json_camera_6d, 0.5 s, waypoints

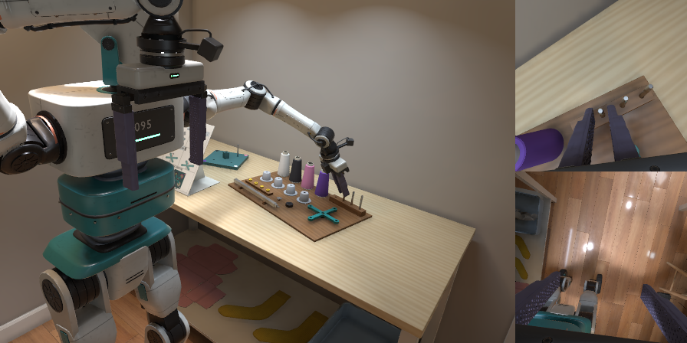R -149 -6 615, -6 92 39, -58 28 -76, 128. L 338 78 1483, 38 78 50, 35 38 -86, 22. Base. Camera 701, 6 -92 -39
{"right": {"position": [-0.149, -0.006, 0.615], "rotation": [0.811, 0.275, -0.517, -0.582, 0.284, -0.762], "gripper": 0.128}, "left": {"position": [0.338, 0.078, 1.483], "rotation": [0.857, -0.501, 0.121, 0.345, 0.385, -0.856], "gripper": 0.022}, "base": [0.000, 0.000, 0.000]}

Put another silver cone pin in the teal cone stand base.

{"right": {"position": [-0.149, -0.006, 0.615], "rotation": [0.811, 0.275, -0.517, -0.582, 0.284, -0.762], "gripper": 0.128}, "left": {"position": [0.338, 0.078, 1.483], "rotation": [0.857, -0.501, 0.121, 0.346, 0.384, -0.856], "gripper": 0.000}, "base": [0.000, 0.000, 0.000]}
